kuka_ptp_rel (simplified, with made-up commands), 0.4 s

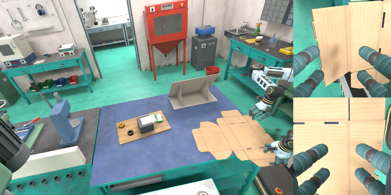R joints 87 39 -86 124 -105 92 85, 412 -85 94, 25 0 -97, -97 0 -25, 34, tips 19 -25 131, 19 25 131, -19 25 131, -19 -25 131. L joints 114 54 -120 101 -68 69 -53, 485 216 88, 0 -23 -97, -3 -97 23, 48, tips 19 28 131, 19 -36 131, -19 -33 131, -19 29 131. Torso joints 672. Base. Camera 1070 717 936, 9 -81 -58, -99 -2 -13

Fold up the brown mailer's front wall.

R: PTP_REL {A1 0.04, A2 -0.17, A3 0.00, A4 -0.03, A5 0.01, A6 0.09, A7 0.12}
R: GRIP(34.1)
L: PTP_REL {A1 -2.75, A2 -19.19, A3 2.62, A4 -9.30, A5 -0.06, A6 1.02, A7 12.00}
L: GRIP(70.8)
L: SET_thumb({thumb_x 0.0, thumb_y 3.4, thumb_z 0.5})
L: SET_index({index_x 0.0, index_y 11.7, index_z 2.4})
L: SET_middle({middle_x 0.0, middle_y 4.6, middle_z 1.0})
L: SET_ring({ring_x 0.0, ring_y -1.7, ring_z 1.1})
